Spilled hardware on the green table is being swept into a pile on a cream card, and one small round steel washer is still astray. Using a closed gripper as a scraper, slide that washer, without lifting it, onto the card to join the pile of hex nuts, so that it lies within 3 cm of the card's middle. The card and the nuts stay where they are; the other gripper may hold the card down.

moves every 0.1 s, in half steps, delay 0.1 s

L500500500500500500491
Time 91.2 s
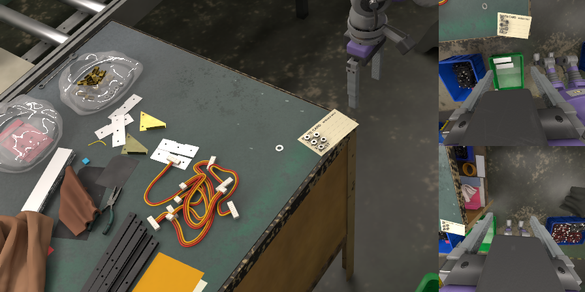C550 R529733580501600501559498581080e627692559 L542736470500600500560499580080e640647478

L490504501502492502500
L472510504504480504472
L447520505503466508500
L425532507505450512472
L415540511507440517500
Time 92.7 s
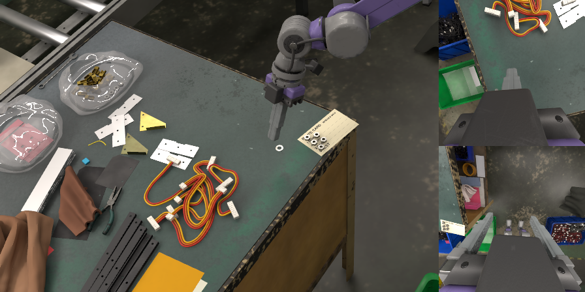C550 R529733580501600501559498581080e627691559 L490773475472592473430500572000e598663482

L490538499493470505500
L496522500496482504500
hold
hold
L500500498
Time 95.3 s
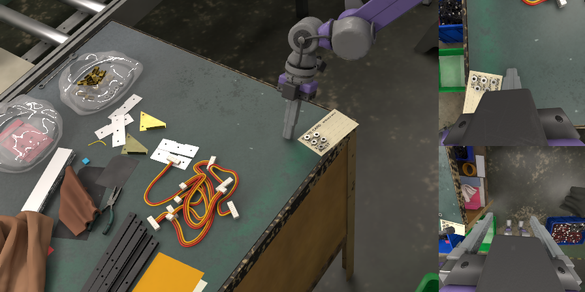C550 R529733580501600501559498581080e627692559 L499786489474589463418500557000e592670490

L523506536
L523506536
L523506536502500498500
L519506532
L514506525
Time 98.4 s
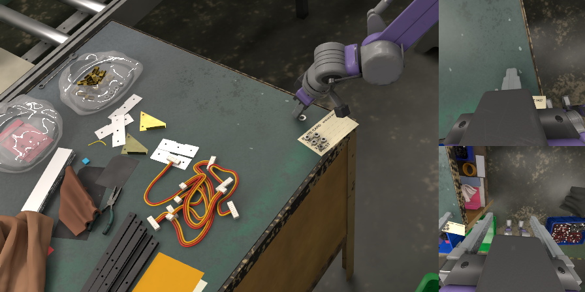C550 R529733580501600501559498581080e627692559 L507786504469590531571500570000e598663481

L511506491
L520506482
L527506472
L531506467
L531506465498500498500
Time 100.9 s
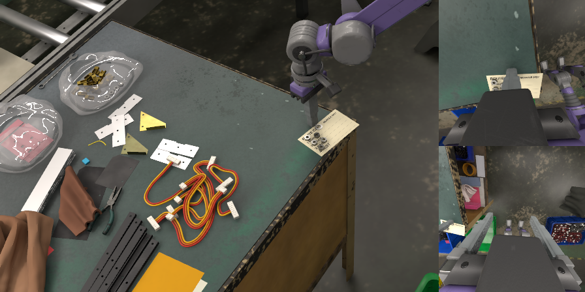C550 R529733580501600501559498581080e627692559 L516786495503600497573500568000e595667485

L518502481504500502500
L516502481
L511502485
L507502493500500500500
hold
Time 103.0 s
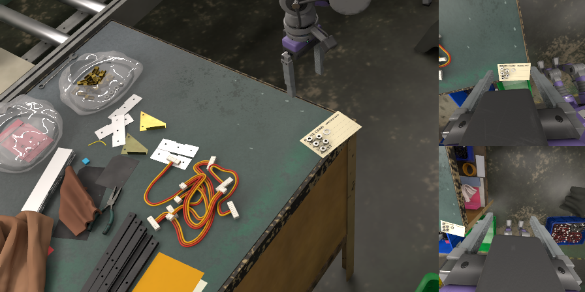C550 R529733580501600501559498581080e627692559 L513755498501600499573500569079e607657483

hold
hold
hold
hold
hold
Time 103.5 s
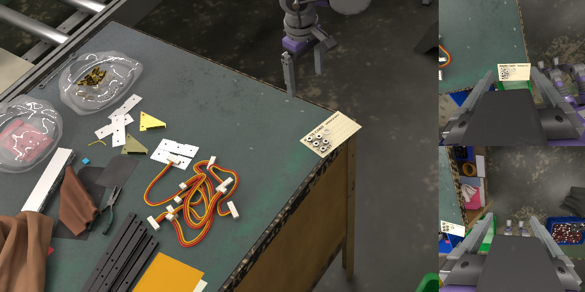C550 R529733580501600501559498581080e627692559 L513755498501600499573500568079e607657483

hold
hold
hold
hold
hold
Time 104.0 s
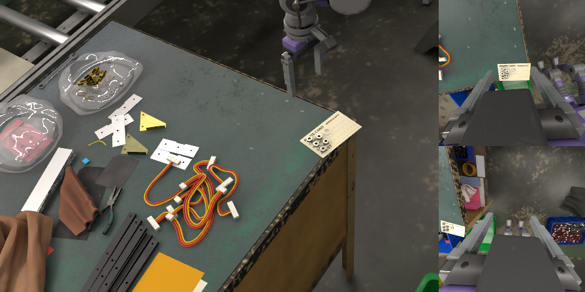C550 R529733580501600501559498581080e627692559 L513755498501600499573500568079e607657483

done
